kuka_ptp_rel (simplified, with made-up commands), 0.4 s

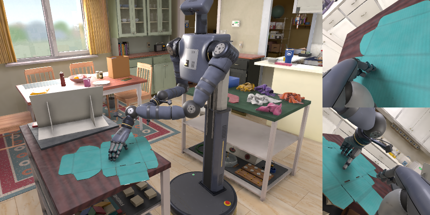R joints -22 13 -27 122 -30 -36 34, 417 -87 908, 49 9 -87, 85 16 50, 96, tips 15 -12 123, 21 106 124, 4 106 125, -13 107 122, -28 104 102. L joints 34 -1 -41 62 -13 -73 68, 625 65 834, 2 0 -100, -89 -45 -2, 96, tips 14 12 123, 21 -106 124, 4 -111 124, -13 -107 122, -28 -104 102. Torso joints 811. Base. Camera 953 1102 1468, -47 -82 -34, -86 50 -2

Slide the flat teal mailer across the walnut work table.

R: PTP_REL {A1 -0.08, A2 0.00, A3 0.00, A4 0.07, A5 -0.05, A6 0.02, A7 0.01}
L: PTP_REL {A1 -3.33, A2 -0.31, A3 -7.97, A4 7.80, A5 -1.76, A6 -15.97, A7 18.93}
L: GRIP(90.2)
L: SET_middle({middle_x -0.4, middle_y 4.8, middle_z 0.8})
